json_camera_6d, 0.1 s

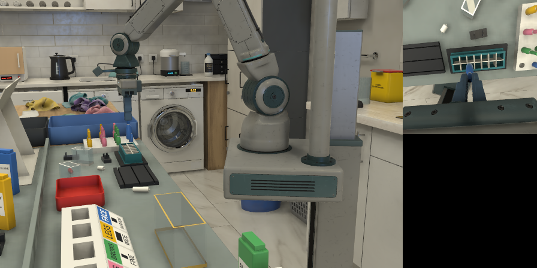R -233 -56 1345, 0 98 22, -30 -21 93, 8. Base. Camera 381, -1 -98 -21
{"arm": {"position": [-0.233, -0.056, 1.345], "rotation": [-0.955, 0.068, -0.290, -0.298, -0.207, 0.932], "gripper": 0.008}, "base": [0.000, 0.000, 0.000]}

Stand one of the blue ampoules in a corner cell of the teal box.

{"arm": {"position": [-0.229, -0.029, 1.316], "rotation": [-0.955, 0.070, -0.288, -0.297, -0.203, 0.933], "gripper": 0.006}, "base": [0.000, 0.000, 0.000]}
